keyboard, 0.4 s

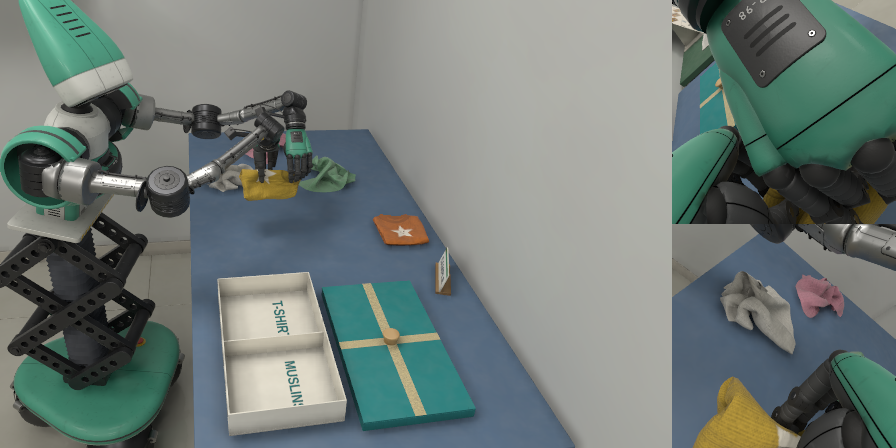R -169 808 1576, 0 100 0, -19 0 98, 9, tips 13 24 125, 21 48 125, 5 48 126, -12 46 121, -28 88 110. L -78 813 1588, -1 100 0, -19 0 98, 0, tips 17 -46 121, 18 -63 126, 4 -57 125, -12 -52 121, -28 -55 109. Base. Camera 990, 4 52 85, 100 -7 0

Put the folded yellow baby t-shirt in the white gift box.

R> a1 r2 x9 L> r3 s1
